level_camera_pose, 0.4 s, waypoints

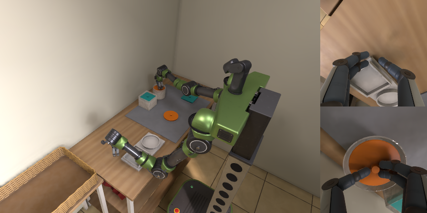R 42 1105 1664, 2 100 -4, 35 -4 -94, 16, tips 0 -15 128, 12 20 131, -12 16 131. L -241 1124 896, 0 100 0, -18 0 98, 21, tips 0 20 145, 12 -18 146, -12 -18 146. Base. Camera 2009, 3 63 78, 100 -5 0
R511776666502600496535496406016t500500500i500500500m500500500 L440781474500600500482500598021t500500500i500500500m500500500 B500500500

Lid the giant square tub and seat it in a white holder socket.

R514766666501600496531496405020t500496502i500499500m500502500 L450781449500600500444500583021m500499500
